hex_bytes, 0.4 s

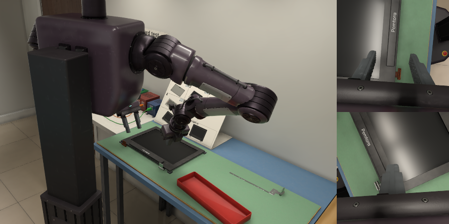R 33 661 1140, -21 87 45, 90 0 43, 0. L -134 662 1262, 30 91 -30, -70 0 -71, 56. Base. Camera 781, 2 41 91, 100 -5 0

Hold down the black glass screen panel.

83F7EF893800800800FEF85280087280080080091B800800800
